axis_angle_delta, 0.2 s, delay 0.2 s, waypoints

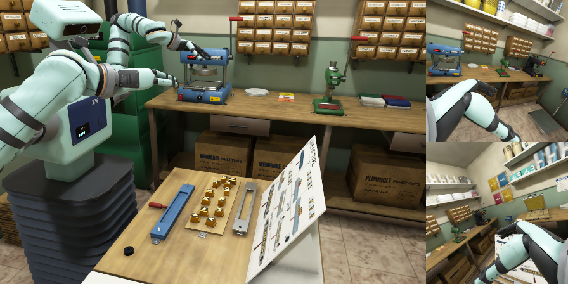R 410 -179 483, -8 92 -39, 98 14 12, 81, tips 13 -10 103, 18 89 104, 3 90 105. L 374 354 472, 83 -4 -56, -1 -100 4, 81, tips 13 10 103, 18 -89 104, 3 -89 105. Base. Camera 705 -784 631, -23 89 -40, 97 25 1

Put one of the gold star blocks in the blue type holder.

right position: 0.1 0.0 0.0; rotation: -0.41 0.69 0.59 0.3
left position: 1.8 -5.6 -7.4; rotation: -0.99 0.15 -0.05 38.8
base: 0.1 0.0 0.0
